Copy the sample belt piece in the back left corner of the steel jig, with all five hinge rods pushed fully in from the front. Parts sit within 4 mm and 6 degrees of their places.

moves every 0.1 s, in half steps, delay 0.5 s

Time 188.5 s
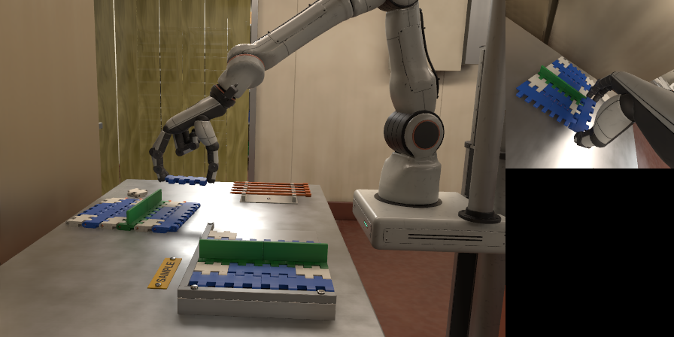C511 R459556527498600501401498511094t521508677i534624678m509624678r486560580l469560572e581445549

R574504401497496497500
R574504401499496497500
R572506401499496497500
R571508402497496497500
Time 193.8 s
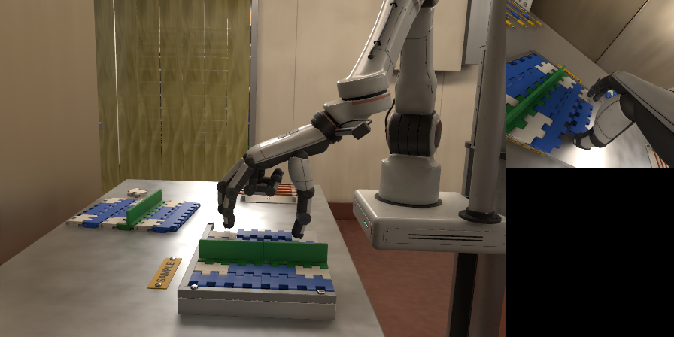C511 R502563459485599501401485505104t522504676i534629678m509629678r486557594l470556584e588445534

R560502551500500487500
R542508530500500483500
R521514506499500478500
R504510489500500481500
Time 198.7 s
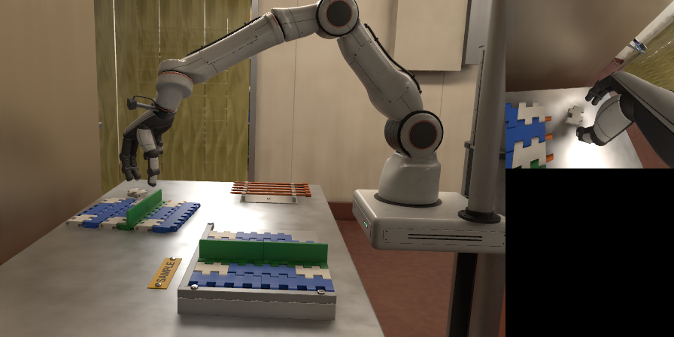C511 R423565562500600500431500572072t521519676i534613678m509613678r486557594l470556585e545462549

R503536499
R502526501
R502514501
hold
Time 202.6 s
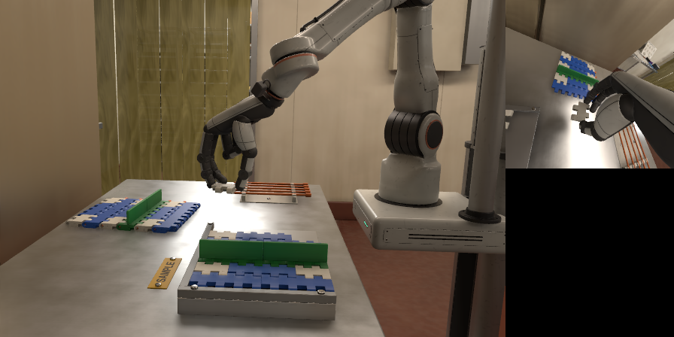C511 R486554500498600501413498549037t521535676i535600679m509587676r486560580l469559572e589444545

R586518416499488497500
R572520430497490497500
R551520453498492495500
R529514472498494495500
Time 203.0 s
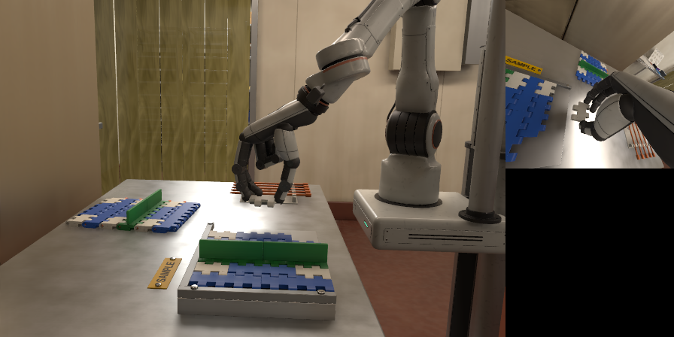C511 R505556480498600501408498540037t521535676i535600679m509587676r486560580l469559572e593443545

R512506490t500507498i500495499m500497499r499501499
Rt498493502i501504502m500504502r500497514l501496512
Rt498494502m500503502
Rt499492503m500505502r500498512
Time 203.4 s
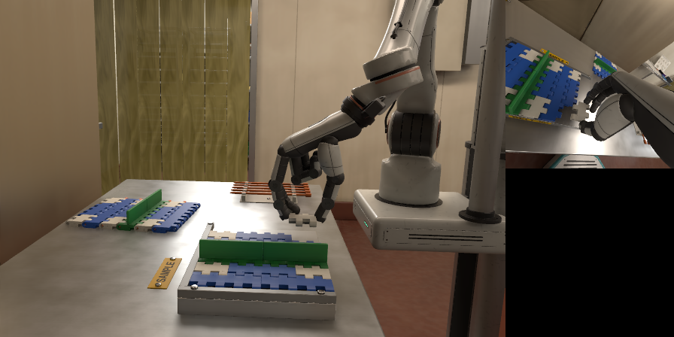C511 R522560464498600501405498532028t522541676i534593677m509587676r486560580l469559572e594444540

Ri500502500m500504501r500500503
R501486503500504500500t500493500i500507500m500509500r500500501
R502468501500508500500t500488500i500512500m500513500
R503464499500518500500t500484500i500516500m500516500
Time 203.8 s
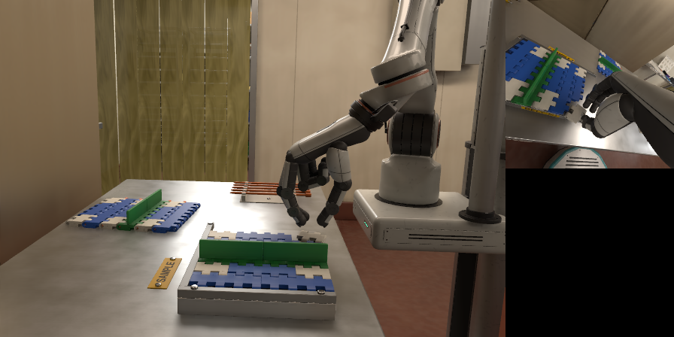C511 R525561462500600500405500530021t522546675i533589677m509588677r486557587l469556579e593444538

R503474499500528500500t500484500i500515500m500515500
R503490497500532500500i500510500
R503504497501532498500
R503516499501524498500
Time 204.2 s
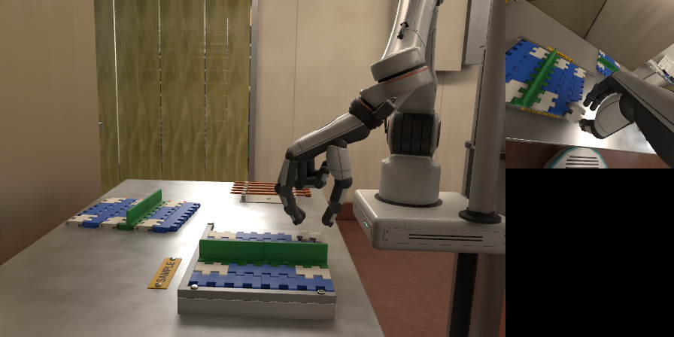C511 R525559462500600500405500532036t521538677i534595678m509596678r486557594l469555584e593444538

R502524501500514500500
R501518503500508500500
hold
hold
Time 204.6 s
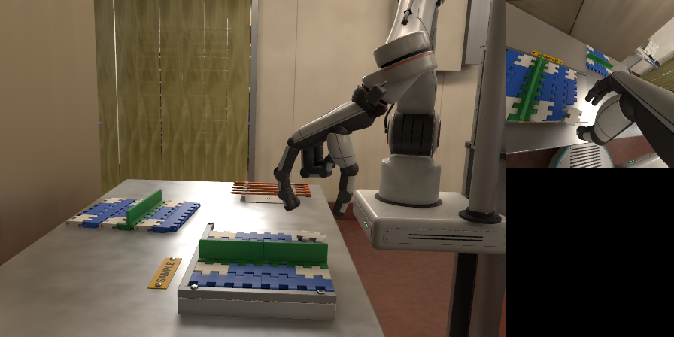C511 R525554461500600499413500549069t521522677i534612678m509612678r486557594l469555584e593445535

hold
hold
hold
R499500502
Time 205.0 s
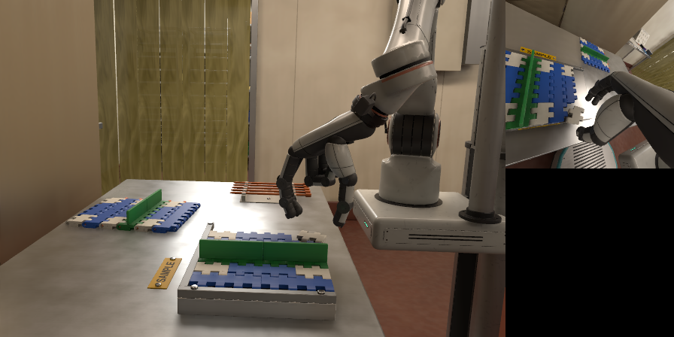C511 R526559460500600500420500560072t521520676i534613678m509613678r486557594l469555584e590446530

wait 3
R502488501504496506500
R503478497509492512500
R507474492512488519500
R508478490516484525500
R509484488518482528500
R509488488517480530500
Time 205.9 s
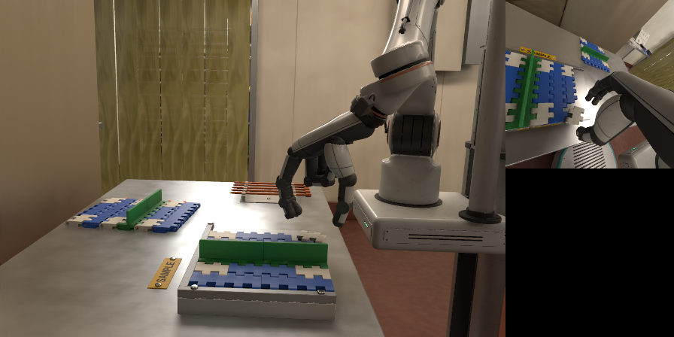C511 R525559460500600500420500560072t521520676i534613678m509613678r486557594l469555584e590446530

R509496493515482529500
R508504495513484528500
R506512496510488520500
R503516497506492513500
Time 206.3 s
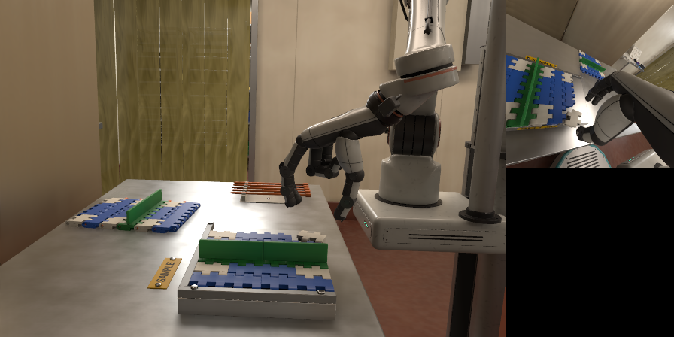C511 R526554459486599508416484552072t521520676i534613678m509613678r486557594l469555584e592446528

R500512500
hold
hold
hold
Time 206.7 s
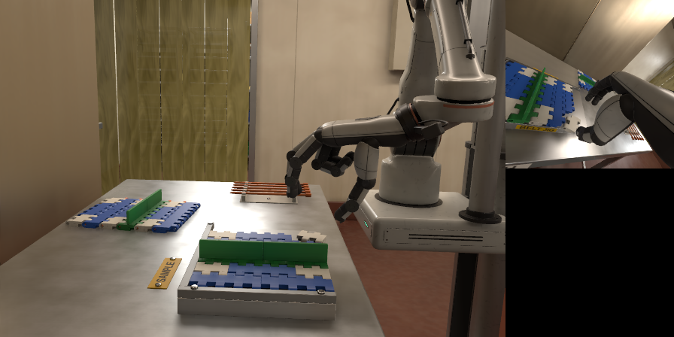C511 R526552457464592516416460537072t521520676i534613678m509613678r486557594l469555584e595448524

Rt506503501i500506500m500501500
Rt541523498i502528497m500518503r500499507l501500502
Rt570555481i503556487m499554499r498513549l500499519
Rt569583456i504575467m498582482r491573576l490531557
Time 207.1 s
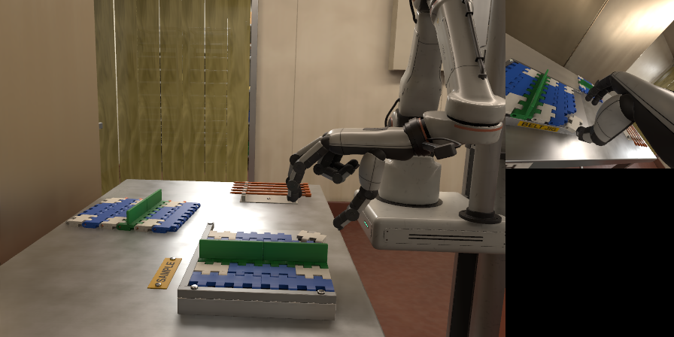C511 R526554457458589517417455533072t521520676i534613678m509613678r486557594l469555584e595449520

Rt528595438i502558465m497578468r490636543l476591553
Rt488575447m498548470r492625500l474610518
Rt478542470i500511488r497568474l479580483
R501500503t489510494i498499501m500503496r500517487l493524487
Rt498490509i490469527m499468522r501490506l496504496
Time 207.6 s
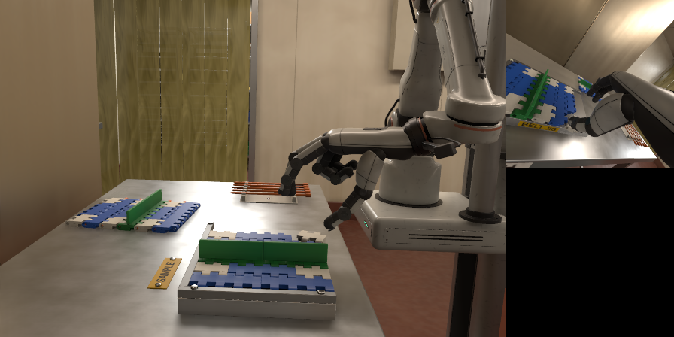C511 R526554457458589517417455533075t548532677i535631677m509625680r486556599l470555586e595449521

Rt491470518i485422543m499401528r503439524l503476514
Rt475452516i490385532m501360481r508378496l517419510
Rt457440501i497406512m503388440r509381444l526395469
Rt460449491i501450497m503449438r506430430l521422444
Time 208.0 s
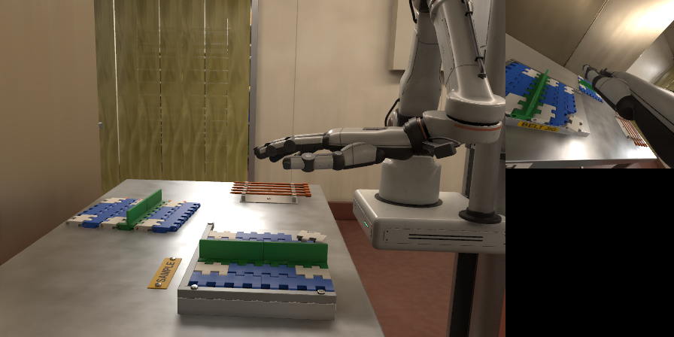C511 R526554457458589517417455533047t591639610i538700641m506714649r476690654l445653639e595449521

Rt472467490i500485497m501490472r503482456l513473452
Rt489489495i500495499m501497490r501498488
Rt495495497i500494498m500500493r500500492l501500493
R499508502t497497498i501493498r500501493l500501494
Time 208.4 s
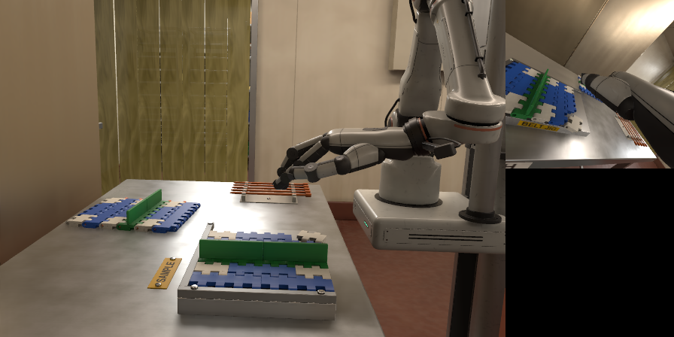C511 R527554457458589517417455533000t573616625i523626682m506612673r480627670l447632646e595449521

R499526504
R499536504
R499536504
R499532502
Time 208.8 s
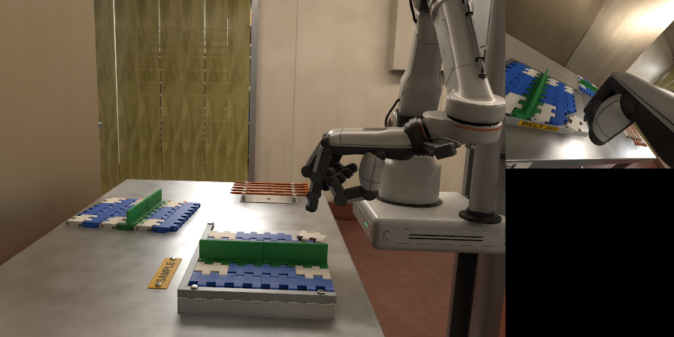C511 R527554457458589517417455533000t533565616i524575679m508561611r486556601l468554591e595449521

R499526502
R499516502
hold
hold
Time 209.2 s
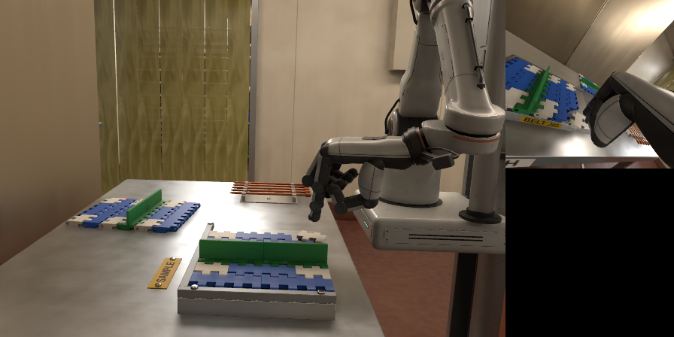C511 R526559457458589517417455533000t530563614i525568677m508562605r486557594l468555585e595450518

R500500513
R501500522i499499500
R501500526
R501502528
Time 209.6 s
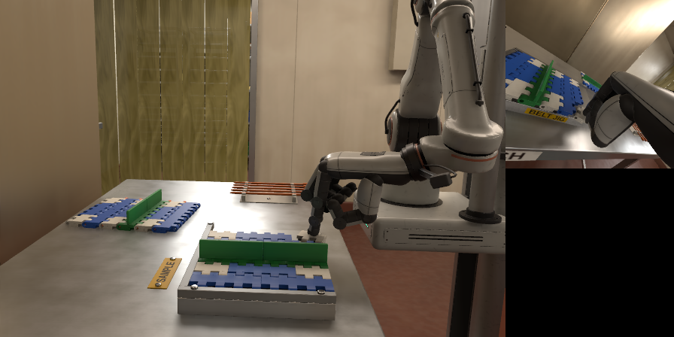C511 R526565457458589517417454533000t530563614i525568677m508562605r486557594l468555585e594452514

R501502528500500500500
R501500526
R501500526500500500500i499502501
R501502526
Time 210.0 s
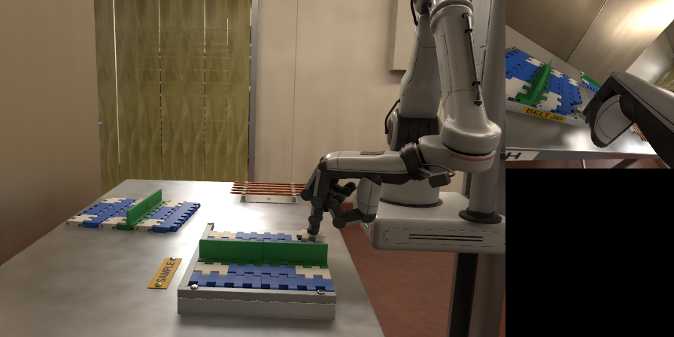C511 R526565459458589517417455533000t530563614i525568677m508562605r486557594l468555585e594451515

R501502526i499502501
R499498525
R498478518498504495500
R496460511496508488500
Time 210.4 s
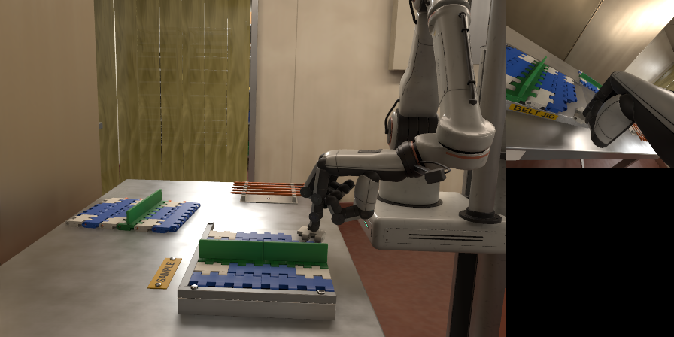C511 R527565464458589516417455533000t530562614i525566676m508562605r486557594l468555585e595450519

R492460510489516477500i500501500
R491472514484524467500
R490478516481526463500
R491480514479524465500
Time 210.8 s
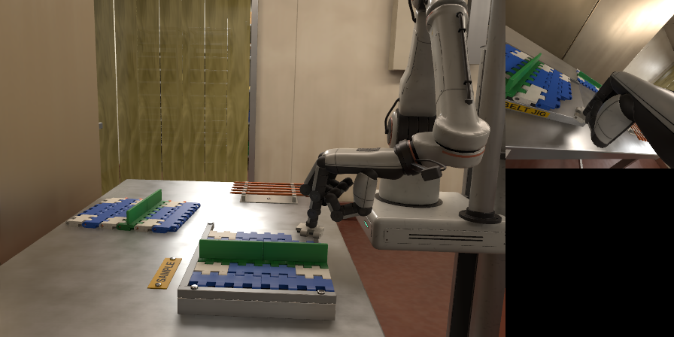C511 R527565469458589516417455533000t530562614i524568677m508562605r486557594l468555585e595448523

R493482512481520470500i500502501
R496484511485516477500
R497490508
R499496504499502497500i499502501
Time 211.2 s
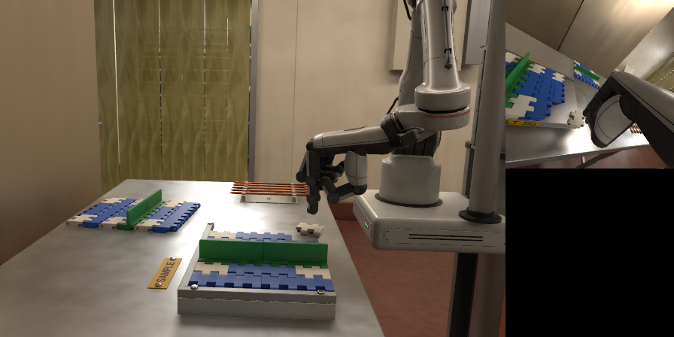C511 R526558471475596513416472546000t530562614i525565676m508562605r486557594l468555585e595445533

R500500500500500500500
R499500502
hold
R501498503
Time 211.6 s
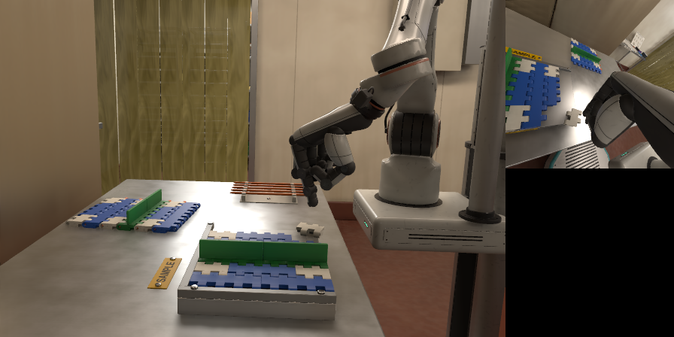C511 R526555473497600502420496560000t530562614i525565676m508562605r486557594l468555585e594444540

hold
Rt500501503i500504501m500500501
Rt499498525i499524506m499501516
Rt496474554i501547506m498516546
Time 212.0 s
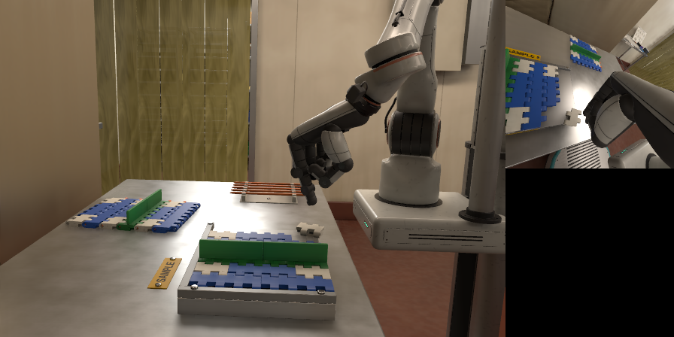C511 R526555473500600500421500562000t530562614i524568677m508562605r486557594l468555585e594444541

Rt493441557i503566500m499558566l501500500
Rt494428534i509554496m499575553
Rt497452509m502561523l501501500
Rt499477498i506517496m502531502
Rt499491498m502516500
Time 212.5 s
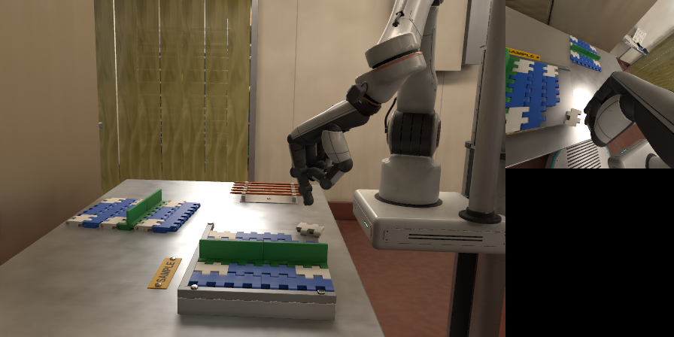C511 R526555473500600500421500561000t529562630i524583681m508561616r486557594l468555585e594444541

Rm501510500
Rt500506501i500495501m500493501
Rt500512501i500489501m500489500
Rt500513501i500486501m500489500
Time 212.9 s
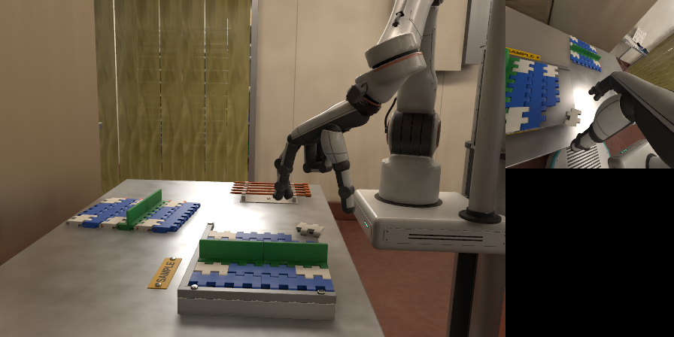C511 R526555473500600500421500561128t522491677i532643679m508637678r486557594l469555585e594444541

Rt500512500i500489500m500490500
Rt500512500i500489500m500489500
Rt500512500i500489500m500488500
Rt500512500i500489500m500488500
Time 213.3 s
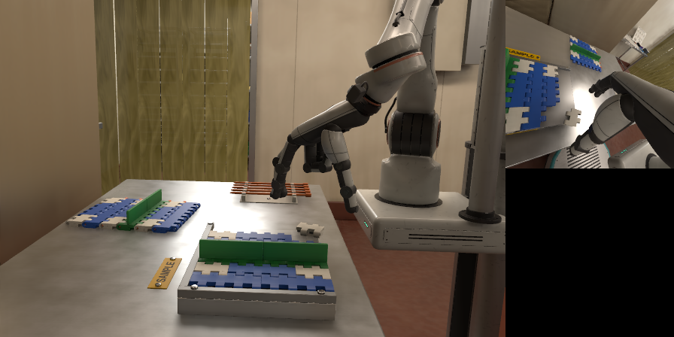C511 R526554473500600500421500561133t522489676i533645678m509642678r486557594l469556585e594444541

Rt500511500i500489500m500488500
Rt500510500i500489500m500488500
Rt500509500i500490500m500495500
Rt500502500i500495500m500494500
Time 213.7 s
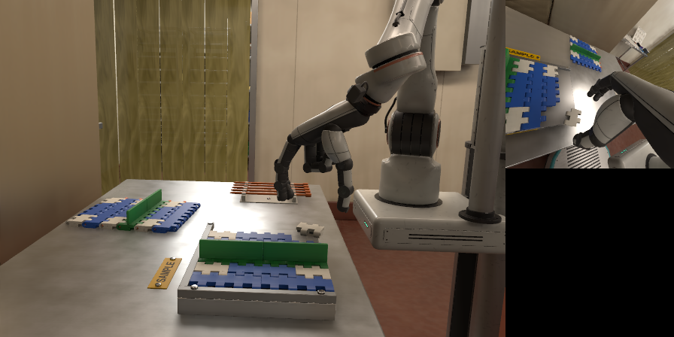C511 R526555473500600500421500561101t522506677i533628678m509628678r486557594l469556585e594444541

Rt500502500i500497500
Rt500499500m500499500
Rt500505499i500496499m500498499r500500498l501500498
Rt500502500i500499500m500500499r499500500l501500500
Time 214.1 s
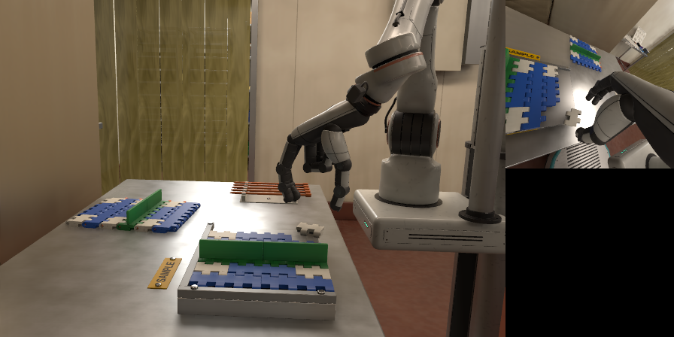C511 R526555473500600500421500561073t522519677i533614678m509613678r486557594l469556585e594444541

Rt500503500i500498500m500498500l501500500
Rt499500500i500501500m500500501r500500501
hold
Rt500499500m500501500
Rt500497500i500504500m500503499
R502496501t500496500i500505500m500504499
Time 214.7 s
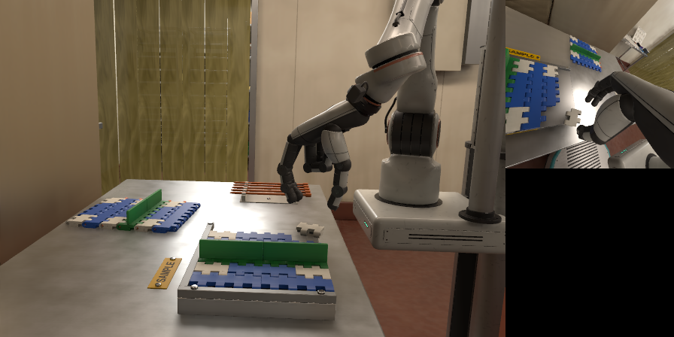C511 R526555473500600500421500561063t522524676i533608678m509609677r486557593l470556584e594444541

R502498501t500496500
R501520503m500502500
R501538503
R499526502
R499506502
R501498503
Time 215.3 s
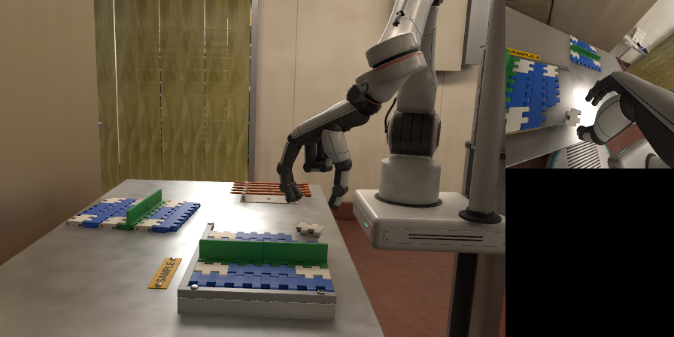C511 R526554473500600500421500561070t521521676i533612678m509612677r486557594l470556585e594444541

hold
R501502503
R501518503
R501532503
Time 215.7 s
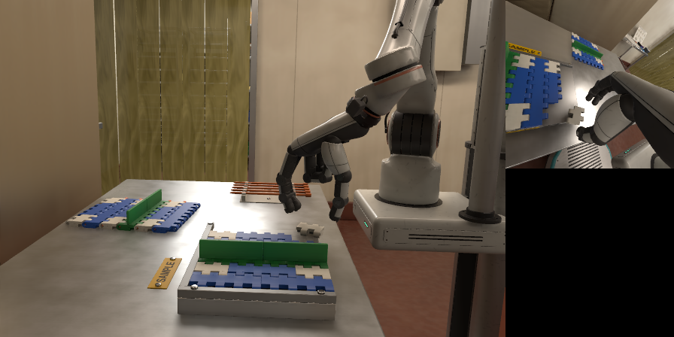C511 R526560473500600500421500561072t521520676i533613678m509613677r486557594l470556585e593444538

R501534503
R501526503
R501514503
hold
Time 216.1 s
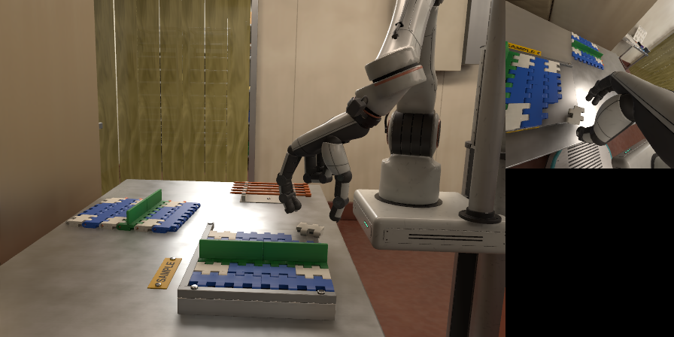C511 R526560473500600500421500562072t521520676i533613678m509613677r486557594l470556585e593444538

hold
Rt500501500
Rt500507500i500494500m500494500
Rt500512500i500488500m500489500
